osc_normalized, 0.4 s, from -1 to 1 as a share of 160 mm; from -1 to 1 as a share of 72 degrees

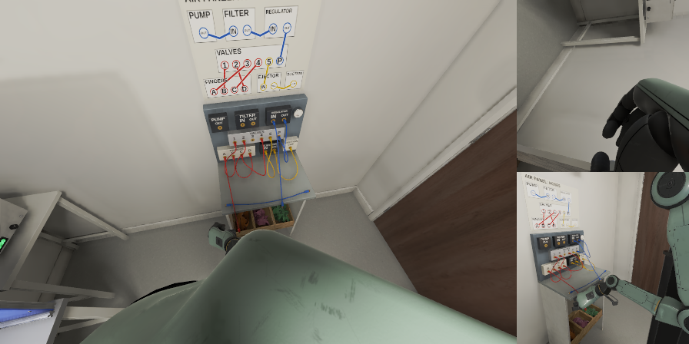R 334 -282 786, 23 -68 -69, 94 35 -3, 11, tips 22 35 128, 23 78 130, 8 52 89, -13 48 79. Base. Head -65 52. Camera 61 -68 1625, 26 -56 -79, -91 -42 0

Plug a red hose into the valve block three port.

[-0.003, 0.012, -0.083, -0.055, 0.002, 0.049, 0.81, 0.000, 0.000, 0.000, 0.000, 0.000, 0.000, 0.000, 0.000, 0.000, 0.000, 0.000, 0.000, 0.000, 0.000, 0.000, 0.000, 0.000]
